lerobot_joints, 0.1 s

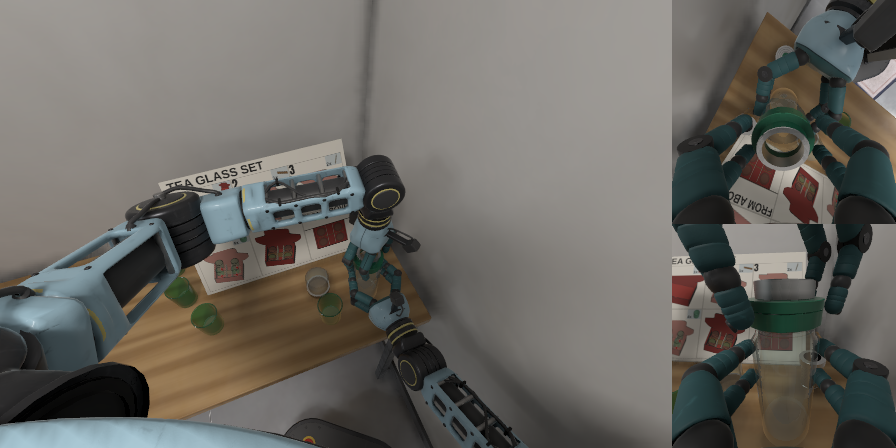R joints 4 15 -51 77 32 20 72, 484 36 99, 76 65 -4, 65 -76 0, 59, tips 18 -36 130, 19 39 131, -19 39 131, -19 -36 131. L joints 59 21 -73 88 60 -92 42, 488 37 163, 0 0 -100, -94 33 0, 65, tips 19 41 131, 19 -41 131, -19 -41 131, -19 41 131. Torso joints 809. Base. Head 16 52. Camera 149 1 722, 58 18 -80, 28 -96 -2
{"right_j1.pos": 4.1, "right_j2.pos": 15.3, "right_j3.pos": -51.0, "right_j4.pos": 77.4, "right_j5.pos": 31.7, "right_j6.pos": 20.4, "right_j7.pos": 72.3, "right_grip.pos": 52, "right_thumb_x.pos": 18.4, "right_thumb_y.pos": -36.2, "right_thumb_z.pos": 130.4, "right_index_x.pos": 18.6, "right_index_y.pos": 38.6, "right_index_z.pos": 131.1, "right_middle_x.pos": -18.6, "right_middle_y.pos": 39.0, "right_middle_z.pos": 131.1, "right_ring_x.pos": -18.6, "right_ring_y.pos": -36.1, "right_ring_z.pos": 131.0, "left_j1.pos": 58.5, "left_j2.pos": 20.8, "left_j3.pos": -72.7, "left_j4.pos": 87.8, "left_j5.pos": 60.0, "left_j6.pos": -92.4, "left_j7.pos": 42.2, "left_grip.pos": 58, "left_thumb_x.pos": 18.9, "left_thumb_y.pos": 40.6, "left_thumb_z.pos": 130.8, "left_index_x.pos": 18.6, "left_index_y.pos": -40.6, "left_index_z.pos": 130.9, "left_middle_x.pos": -18.6, "left_middle_y.pos": -40.6, "left_middle_z.pos": 130.7, "left_ring_x.pos": -18.6, "left_ring_y.pos": 40.7, "left_ring_z.pos": 130.9, "t1.pos": 809.2, "forward.pos": 0.0, "left.pos": 0.0, "turn_left.pos": 0.0, "pan.pos": 16.3, "tilt.pos": 52.0}

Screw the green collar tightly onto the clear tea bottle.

{"right_j1.pos": 4.2, "right_j2.pos": 15.2, "right_j3.pos": -51.1, "right_j4.pos": 77.1, "right_j5.pos": 31.7, "right_j6.pos": 20.7, "right_j7.pos": 72.4, "right_grip.pos": 39, "right_thumb_x.pos": 18.4, "right_thumb_y.pos": -9.3, "right_thumb_z.pos": 123.9, "right_index_x.pos": 18.6, "right_index_y.pos": -1.4, "right_index_z.pos": 119.3, "right_middle_x.pos": -18.6, "right_middle_y.pos": -2.1, "right_middle_z.pos": 118.2, "right_ring_x.pos": -18.6, "right_ring_y.pos": 2.9, "right_ring_z.pos": 118.0, "left_j1.pos": 55.2, "left_j2.pos": 20.1, "left_j3.pos": -68.5, "left_j4.pos": 88.0, "left_j5.pos": 56.7, "left_j6.pos": -94.5, "left_j7.pos": 75.5, "left_grip.pos": 58, "left_thumb_x.pos": 18.1, "left_thumb_y.pos": 40.3, "left_thumb_z.pos": 130.8, "left_index_x.pos": 18.6, "left_index_y.pos": -41.0, "left_index_z.pos": 130.9, "left_middle_x.pos": -18.6, "left_middle_y.pos": -40.6, "left_middle_z.pos": 130.7, "left_ring_x.pos": -18.6, "left_ring_y.pos": 41.3, "left_ring_z.pos": 130.9, "t1.pos": 809.7, "forward.pos": -0.1, "left.pos": 0.0, "turn_left.pos": 0.0, "pan.pos": 16.3, "tilt.pos": 52.0}
